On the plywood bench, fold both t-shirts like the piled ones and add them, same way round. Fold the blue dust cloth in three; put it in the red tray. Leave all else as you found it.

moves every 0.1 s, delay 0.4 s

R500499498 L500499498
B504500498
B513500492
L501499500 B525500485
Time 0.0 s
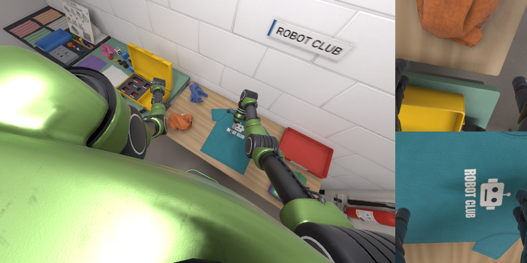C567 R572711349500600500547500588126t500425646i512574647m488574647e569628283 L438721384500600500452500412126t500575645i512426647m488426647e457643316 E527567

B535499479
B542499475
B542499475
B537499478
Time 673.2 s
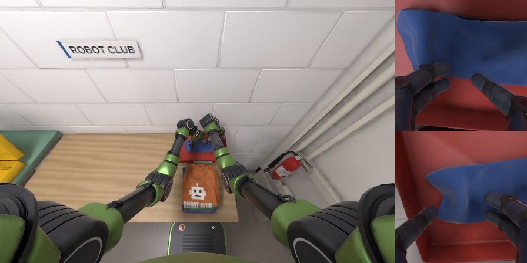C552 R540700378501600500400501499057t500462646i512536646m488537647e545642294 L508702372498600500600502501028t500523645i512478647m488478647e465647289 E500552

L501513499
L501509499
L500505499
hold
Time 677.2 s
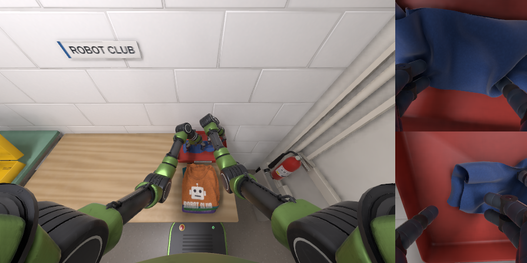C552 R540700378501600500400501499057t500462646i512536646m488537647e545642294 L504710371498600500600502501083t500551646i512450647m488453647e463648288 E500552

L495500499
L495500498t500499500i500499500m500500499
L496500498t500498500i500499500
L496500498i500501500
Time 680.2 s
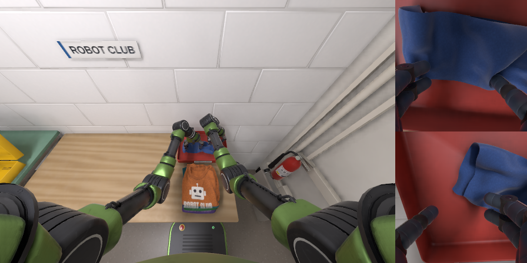C552 R540700378501600500400501499057t500462646i512536646m488537647e545642294 L500703371499600500600501501075t500546645i512454646m488455646e462648287 E500552

L492488500
L492489499
L492489499
L493491499
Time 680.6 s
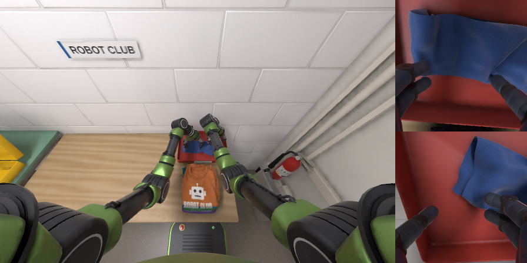C552 R540700378501600500400501499057t500462646i512536646m488537647e545642294 L500699372500600500600500501075t500546645i512454646m488455646e461648287 E500552

L494494499
L496496500
hold
hold
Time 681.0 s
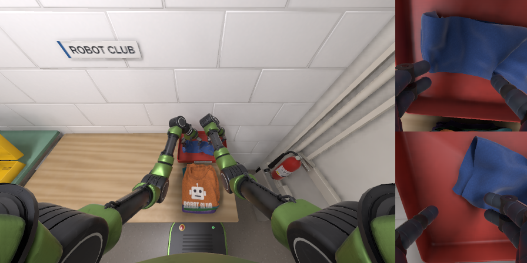C552 R540700378501600500400501499057t500462646i512536646m488537647e546642294 L497696372500600500600500501075t500546645i512454646m488455646e460648287 E500552

L500499499
hold
hold
hold
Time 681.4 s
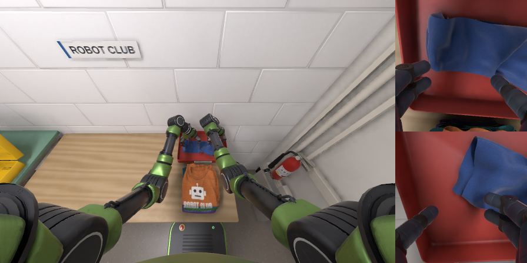C552 R540700378501600500400501499057t500462646i512536646m488537647e546642294 L496694372500600500600500501075t500546645i512454646m488455646e460648288 E500552

R500498498500496500500t500504500i500496500m500496500 Lt500504500i500497500m500496500
R499497498500492500500t500505500i500495500m500495500 L500499501500500499500t500512500i500488500m500488500
R497496497500486500500t500505500i500495500m500495500 L500500502t500520500i500481500m500480500
R496496497500481500500t500505500i500495500m500495500 L500500503500500498500i500484500m500484500
R496496496500479500500t500501500i500499500m500499500 L500501503500500498500t500509500
R496496495500478500500t500506498i500496499m500496499 L500501503501500497500
R495496496500478500500t500502500i500498500m500497500 L501501503
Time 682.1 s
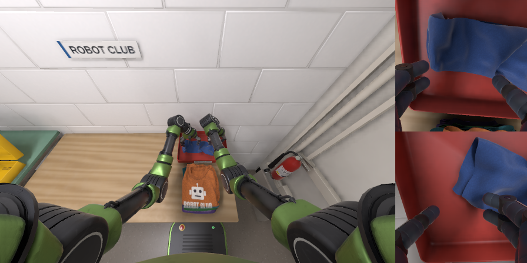C552 R540700378501600500400501496052t500465646i512534647m488534647e546642293 L496694372500600500600500501083t500551645i512451646m488451647e460648288 E500552

R494497495500477500500t500506499i500495499m500495499 L501501502501500497500
R494498496500477500500t500500501i500499501m500499501 L500502502
R494499495500477501500 L500502502500500497500
R494499495500478501500 L500502502
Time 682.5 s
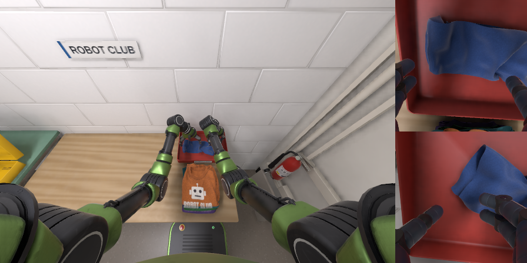C552 R539698377501600500404500471042t500471645i512529646m488530646e546646288 L496695374503600500600497501114t500566645i512435646m488435647e459648289 E500552

R495500495500478500500t500499500 L500502502500500498500
R494500495501478500500 L500503502500500498500
R494501495501477500500 L500504501500500497500
R494502494501477500500 L500505501500500497500
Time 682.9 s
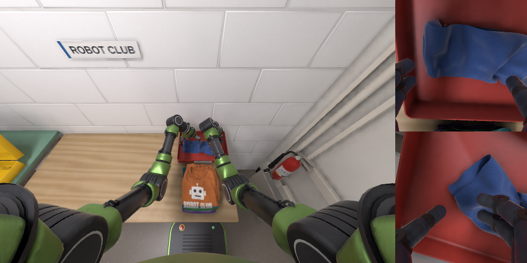C552 R537698376500600499414500450039t500472645i512528647m488528647e547648285 L496695375506600500600494501114t500566645i512435646m488435647e459647289 E500552

R493502494500477500500 L500506500500500497500
R493503494500478500500 L500506501
R493504495500478501500 L500507500501500498500
R495506495500478501500 L500509500
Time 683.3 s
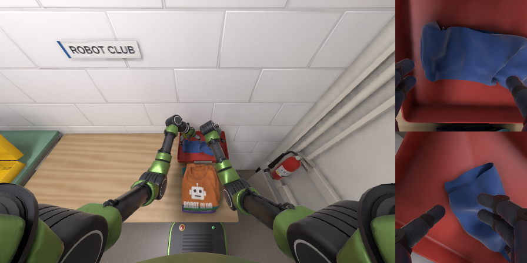C552 R535698374500600500432500427040t500471645i512528647m488528647e548651279 L496697376509600500600491501114t500566645i512435646m488435647e458647290 E500552

R496508496500479501500 L500511499
R497508497501484500500 L500511499
R498508498501489500500 L500509499
R498505498
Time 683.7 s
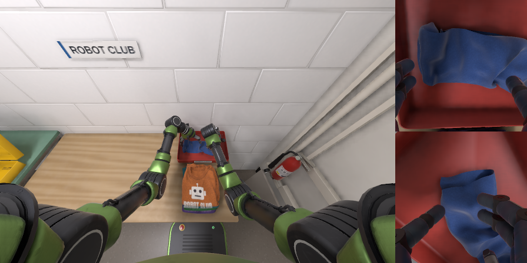C552 R533699373501600499450500414040t500471645i512528647m488528647e549653276 L496699376511599500599489501114t500566645i512435646m488435647e458647290 E500552

R499502499500497500500
hold
L500500499
hold
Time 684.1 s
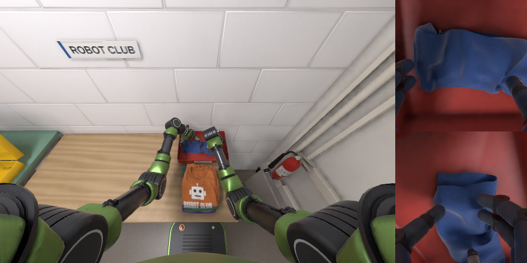C552 R531702372500600500468500405040t500471645i512528647m488528647e551654273 L496702376512599500599488501114t500566645i512435646m488435647e458647290 E500552

hold
R500501498 L500500499
R500502498 L499502499
R499504497 L499504499499499500500
R499505497 L499505499
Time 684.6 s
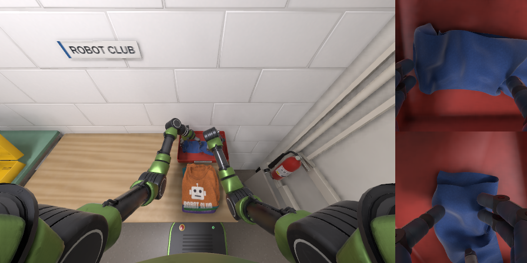C552 R531703372500600500470500404040t500471645i512528647m488528647e551654273 L496703376512599501599488501114t500566645i512435646m488435647e458647290 E500552

R498507496500500501500 L500505500
R499507496 L500505500500500499500
R499507497 L500504499
R499507498 L501504499
